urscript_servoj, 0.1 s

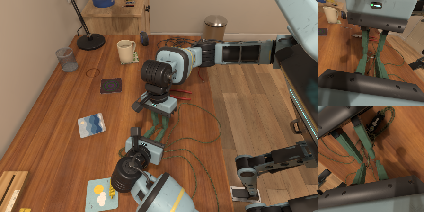R joints 109 20 -63 85 -100 104 3, 561 -73 88, -6 14 -99, 84 -52 -13, 30. L joints 92 10 -44 61 -70 84 -74, 572 -41 87, -34 -88 -34, -93 36 0, 25. Torso joints 288. Camera 548 349 667, 3 -66 -75, -100 -4 -1
servoj([1.9032, 0.3452, -1.1050, 1.4889, -1.7438, 1.8101, 0.0595]) # right
rq_move(186) # right
servoj([1.6007, 0.1670, -0.7634, 1.0702, -1.2267, 1.4716, -1.2944]) # left
rq_move(198) # left
set_torso([0.288])

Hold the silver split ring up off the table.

rq_move(192) # right
